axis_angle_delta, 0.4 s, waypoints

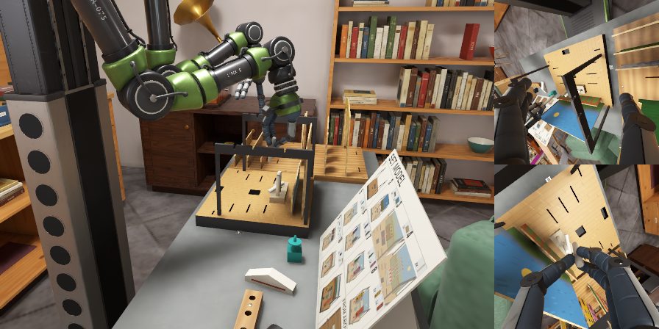R 435 124 205, -26 21 -94, -84 44 33, 1, tips 0 -10 145, 12 8 146, -12 7 147. L 318 379 249, 0 -56 -83, 36 77 -52, 126, tips 0 75 146, 12 -74 147, -12 -75 147. Base. Camera 564 -845 529, -19 91 -38, 98 21 0

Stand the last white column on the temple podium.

right position: -2.3 7.4 -8.5; rotation: -0.75 -0.65 -0.11 10.1; gripper: 0.0; thumb: 0.0 0.3 -0.1; index: 0.0 -0.3 -0.1; middle: 0.0 -0.3 -0.1
left position: 0.0 0.0 0.0; thumb: 0.0 0.0 0.0; index: 0.0 0.0 0.0; middle: 0.0 0.0 0.0
base: 0.0 0.0 0.0
